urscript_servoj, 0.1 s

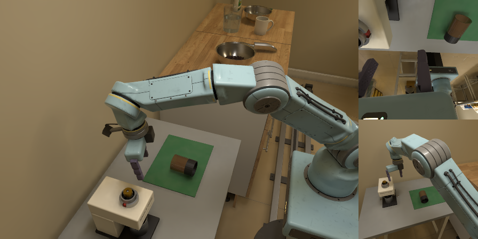R joints -33 49 -20 59 -15 101 146, 621 255 225, -15 -4 -99, 30 -95 -1, 72. Torso joints 513. Base. Camera 340 717 813, 27 -71 -65, -94 -35 0
servoj([-0.5780, 0.8483, -0.3536, 1.0345, -0.2652, 1.7558, 2.5561])
rq_move(0)
set_torso([0.513])
set_base([0.000, 0.000, 0.0000])

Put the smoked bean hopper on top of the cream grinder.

servoj([-0.5160, 0.8477, -0.3692, 1.0954, -0.2711, 1.7894, 2.5190])
